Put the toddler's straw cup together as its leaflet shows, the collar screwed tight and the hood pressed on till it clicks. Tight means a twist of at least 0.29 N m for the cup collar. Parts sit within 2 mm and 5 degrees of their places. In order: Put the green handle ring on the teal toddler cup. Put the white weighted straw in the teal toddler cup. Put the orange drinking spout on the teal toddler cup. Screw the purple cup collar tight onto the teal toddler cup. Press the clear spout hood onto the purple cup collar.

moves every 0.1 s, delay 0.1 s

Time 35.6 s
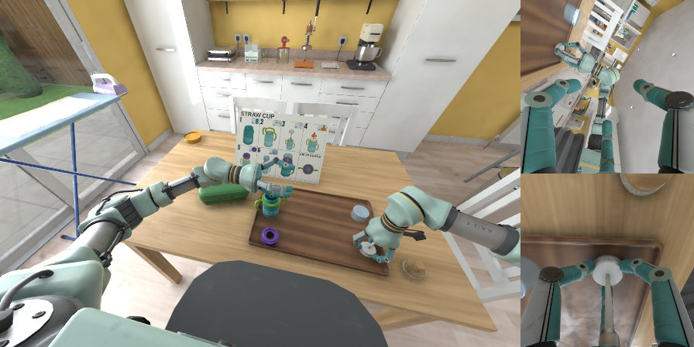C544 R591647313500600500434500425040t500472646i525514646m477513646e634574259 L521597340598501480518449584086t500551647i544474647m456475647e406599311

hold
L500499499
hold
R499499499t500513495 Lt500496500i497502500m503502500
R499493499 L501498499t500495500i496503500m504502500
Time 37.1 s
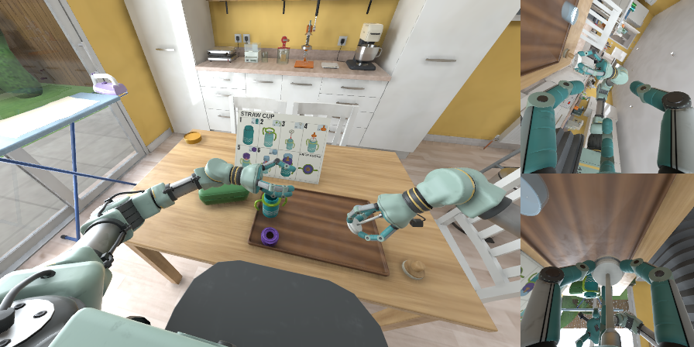C544 R573620321443581511444471422040t500472646i525515646m476513646e638573251 L521597340598500480517449584076t500546647i540477647m460477647e406600311

R451465524511501547500
R450465524511501547500 L503498498
R449465524510501546500i484490493m515493494 L508498497
R451467523509501543500 L518498495
R455470522508501538500 L524499494
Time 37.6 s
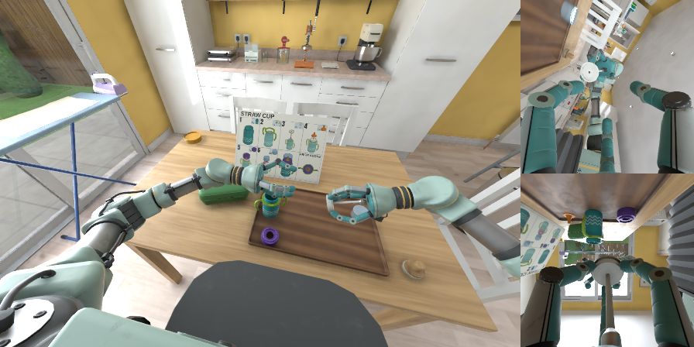C544 R553605330407532519467454418040t500472646i525515646m476513646e633588252 L523597340598500480517449584076t500546646i540477647m460477647e407600311

R465476517506501528500 L524499494
R476483511504501519500 L518498495
R486489505 L510498497500500500500
hold
hold
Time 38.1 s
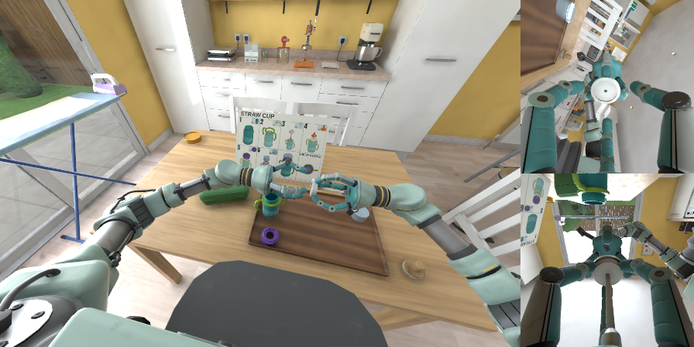C544 R542597336402501521482451415040t500472646i525515646m476513646e622602257 L530597338598500479518449584076t500546647i540477647m460477647e412601313

hold
hold
L508499497t500496500i496502500m504502500
L515499495t500495500i496503500
L520499494t500495500i496503500m504503500
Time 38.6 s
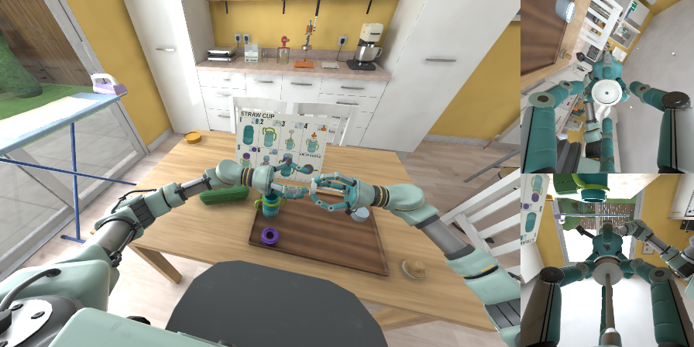C544 R541597336402500521482451415040t500472646i525515646m476513646e622603257 L531597338598500479518449584072t500544647i539477647m462478647e413601313

L518498495t500495500i495503500m505503500
L512498497t500495500i495503500m505503500
Lt500495500i495503500m505502500
Lt500495500i495503500m505503500
Lt500495500i495503500m505503500
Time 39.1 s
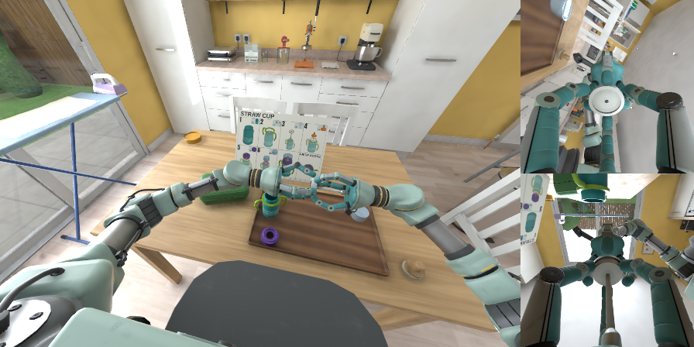C544 R541597336402500521482451415040t500472646i525515646m476513646e622603257 L537597337598500479518449584057t500536647i532482647m468482647e417601315

Lt500495500i495503500m505503500
Lt500495500i495503500m505503500
Lt500498500i496502499m503502499
Lt500494498i491505497m509505497
Rm515494495 Lt500490496i486508494m514508494
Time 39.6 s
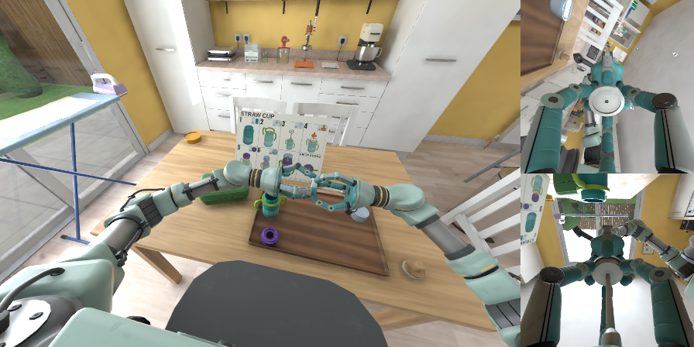C544 R541597336402500521482451415040t500472646i525515646m476513646e622603257 L537597337598500479518449584049t500532647i529484647m472484647e417601315

Lt500489496i485509494m515508494
hold
hold
Rt500507498i491495497m508496497 L499498499
R500497499t500499500i499500500m500499500 L499497499
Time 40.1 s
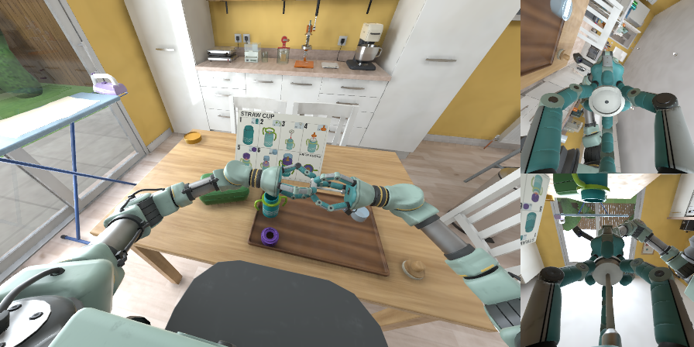C544 R541597336402500521482451415041t500472646i525515646m476514646e622603257 L537597337598500479518449584047t500531646i528484647m473484646e417601315

Rt500498500i501501500m499501500
Rt500497500i502501500m498501500
R499498499t500497500i503502500m497502500
R500498498t500493500i507504500m492505500 L498498499
R505498497t500485500i513508500m486508500 L493498500
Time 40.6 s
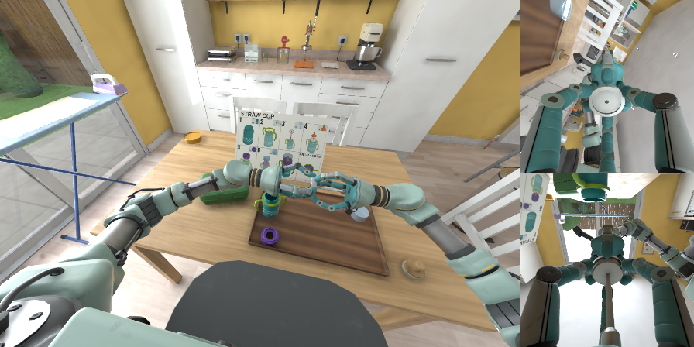C544 R542596336402500521482451415048t500468646i529517647m473516647e622603257 L537597337598500479518449584047t500531646i528484647m473484646e417601315

R514498495t500479500i518510500m481511500 L486497502500500502500
R531499492t500483500 L474493505502500509500
R545500490497500501500 L465486509504501518500
R547507491481499504500 L463476512507501528500
R537515495461499509500 L465468514508501536500
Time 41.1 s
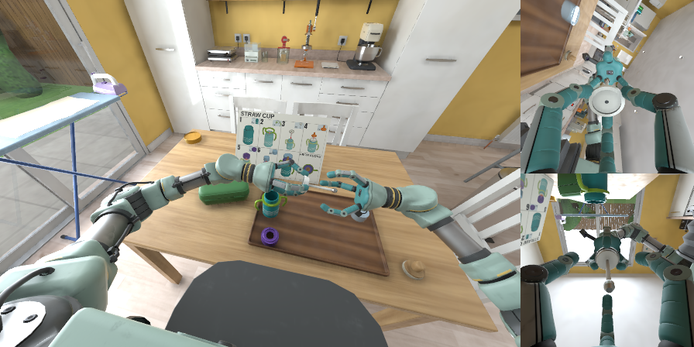C544 R551597334402500521482450415092t500446646i547527647m454527647e625601254 L529595339597510479523449583047t500531646i528484647m473484646e412596316

R506523504442498512500 L470463515509500541500
R475527512433498514500 L474461516509499544500
R454526516435497513500 L477460516510499545500e518389516
R450523516444498511500 L478460516510499545500e531393511
R460517512460499507500 L477465517511499545500i485507494
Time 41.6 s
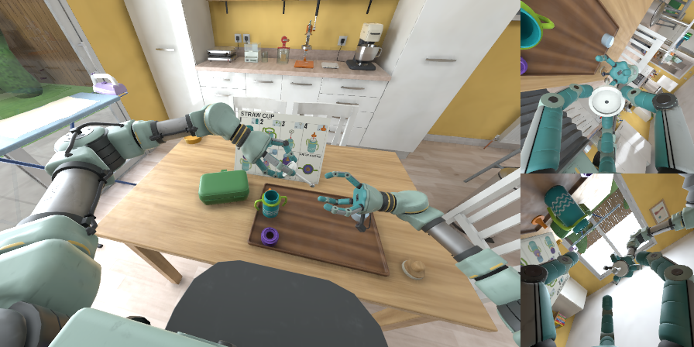C544 R549605337402500518495405470093t500445646i547527647m453527647e625600256 L519584344578560482548460578047t500531646i528484647m473484646e407557325

R473511507474499504500 L477474517511499545500
R485505503 L482494514511499546500
L489515509510500546500
L496534504510500545500
L500547501509500542500
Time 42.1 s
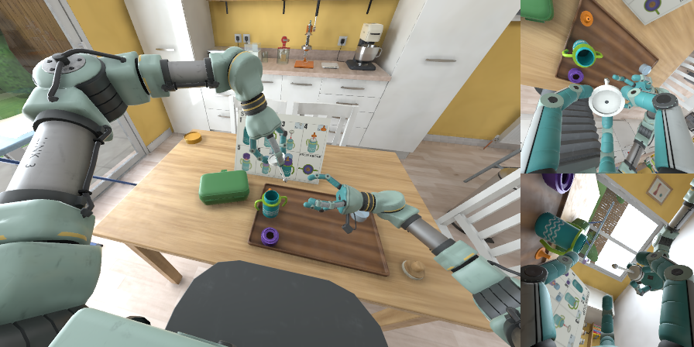C544 R540610339401500517500400500093t500445646i547527647m453527647e620602262 L511581350532594493565484574047t500531646i528484646m473484646e424526327

L501559500507500530500
L500567499505500518500
L499566499
L498559498
L498544498
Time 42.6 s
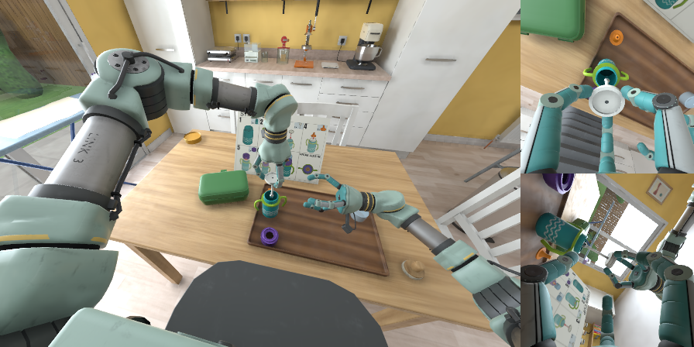C544 R540610339401500517500400500093t500445646i547527647m453527647e619602262 L510604351500600500567500574047t500531646i528484646m473484646e444525329

L499529498
L500515498
hold
hold
hold
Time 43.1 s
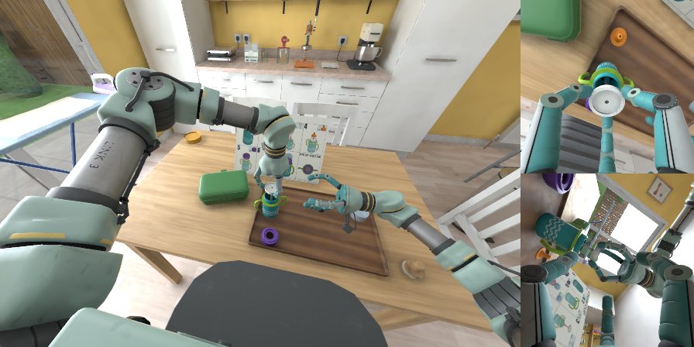C544 R540610339401500517500400500093t500445646i547527647m453527647e620602262 L510614351500600500567500574047t500531646i528484646m473484646e445532331

hold
hold
L499499499
hold
hold
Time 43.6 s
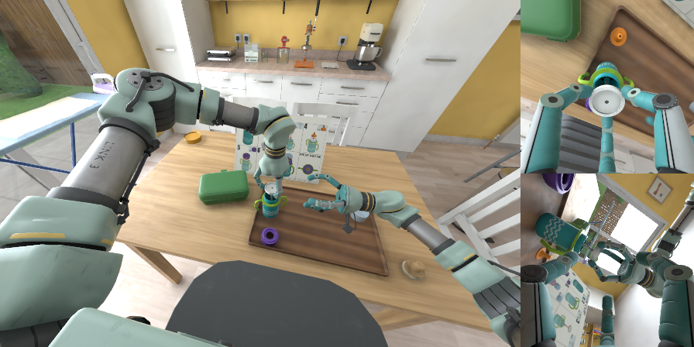C544 R540610339401500517500400500093t500445646i547527647m453527647e620602262 L510614351500600500567500574047t500531646i528484646m473484646e445532331

L498506499
L498513499
L498521499
L499525499
L499521499
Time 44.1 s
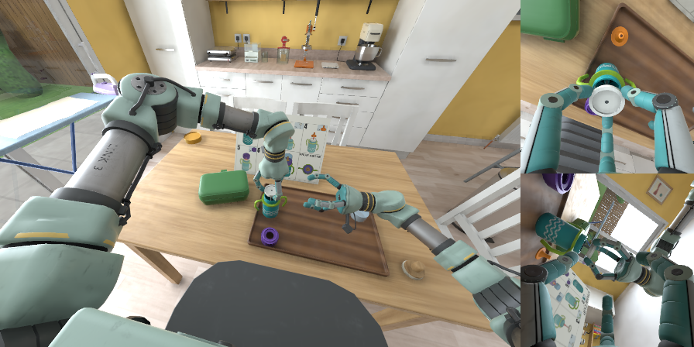C544 R540610339401500517500400500093t500445646i547527647m453527647e620602262 L510618351500600500567500574047t500531646i528484646m473484646e446534332

L499515499
hold
hold
hold
hold
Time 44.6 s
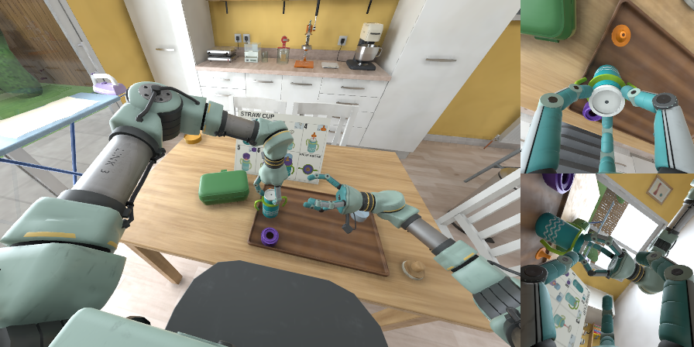C544 R540610339401500517500400500093t500445646i547527647m453527647e620602262 L510623351500600500567500574047t500531646i528484646m473484646e446538333

L499500499t500495498i493504498m507503498
L499501499t500499500i500500501m501500500
Lt500502500i501499500m499499500
Lt500503500i502499500m498499500
Lt500504500i503498499m497499500
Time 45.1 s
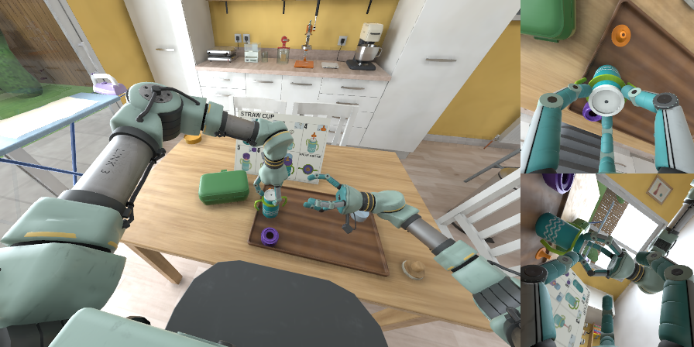C544 R540610339401500517500400500093t500445646i547527647m453527647e620602262 L510623351500600500567500574051t500533646i530483647m471483647e446538333

L499498499t500508500i507496500m493496500
L499492499t500507500
L499483500i504498500
L499465502500496500500
L499454507500488500500
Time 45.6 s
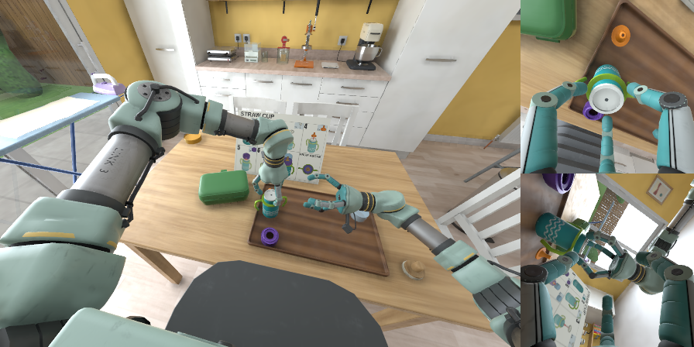C544 R540610339401500517500400500093t500445646i547527647m453527647e620602262 L510621351500600500567500574066t500541646i536479647m465480647e446538333

L498467524500470500500
L498493542500452500500
L497524555499438500500
L497545559500432500500
L496552551500438500500
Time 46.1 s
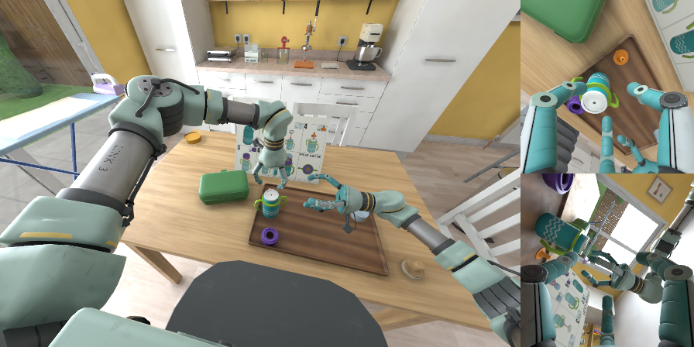C544 R540610340401500517500400500093t500445646i547527647m453527647e620602263 L509616363500600499525501597067t500541646i536479647m464479647e448535332

L496550539501449500500
L497538524501467500500
L498526512
L498514504
L499507501501497500500
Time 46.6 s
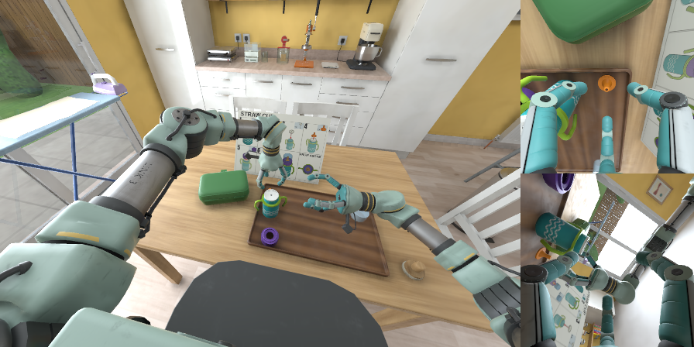C544 R540610339401500517500400500093t500445646i547527647m453527647e620602262 L509632376500600499471501596067t500541646i536479646m464479647e456551334

hold
hold
hold
hold
L500505497t500492500i493504500m507504500
